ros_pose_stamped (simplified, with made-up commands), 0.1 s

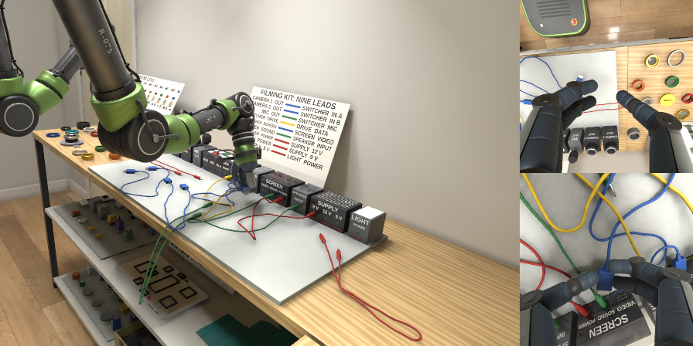R 569 -134 51, 16 14 -98, 31 93 19, 11, tips 0 -17 129, 12 11 130, -12 13 131. L 372 370 231, 0 0 -100, 18 98 0, 24, tips 0 21 146, 12 -19 147, -12 -20 147. Base. Camera -102 -844 447, 68 66 -33, 71 -70 7
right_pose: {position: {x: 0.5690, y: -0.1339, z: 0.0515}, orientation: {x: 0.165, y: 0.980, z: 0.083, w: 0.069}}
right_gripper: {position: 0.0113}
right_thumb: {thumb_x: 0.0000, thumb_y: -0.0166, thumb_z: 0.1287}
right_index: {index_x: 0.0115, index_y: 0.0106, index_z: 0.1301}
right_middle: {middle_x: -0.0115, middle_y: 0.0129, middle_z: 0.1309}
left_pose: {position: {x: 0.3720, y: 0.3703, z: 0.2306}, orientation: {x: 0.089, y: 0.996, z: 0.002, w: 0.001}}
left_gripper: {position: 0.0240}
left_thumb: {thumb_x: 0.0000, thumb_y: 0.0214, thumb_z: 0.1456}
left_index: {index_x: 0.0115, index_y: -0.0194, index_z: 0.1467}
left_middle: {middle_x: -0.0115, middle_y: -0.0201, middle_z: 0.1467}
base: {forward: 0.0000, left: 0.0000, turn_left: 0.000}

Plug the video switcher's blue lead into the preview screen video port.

right_pose: {position: {x: 0.5673, y: -0.1333, z: 0.0508}, orientation: {x: 0.017, y: 0.999, z: 0.041, w: 0.028}}
right_gripper: {position: 0.0006}
right_thumb: {thumb_x: 0.0000, thumb_y: -0.0113, thumb_z: 0.1263}
right_index: {index_x: 0.0115, index_y: 0.0071, index_z: 0.1282}
right_middle: {middle_x: -0.0115, middle_y: 0.0082, middle_z: 0.1287}
left_pose: {position: {x: 0.3720, y: 0.3703, z: 0.2305}, orientation: {x: 0.089, y: 0.996, z: 0.003, w: 0.001}}
left_gripper: {position: 0.0244}
left_thumb: {thumb_x: 0.0000, thumb_y: 0.0212, thumb_z: 0.1456}
left_index: {index_x: 0.0115, index_y: -0.0193, index_z: 0.1461}
left_middle: {middle_x: -0.0115, middle_y: -0.0203, middle_z: 0.1469}
base: {forward: 0.0000, left: 0.0001, turn_left: 0.000}
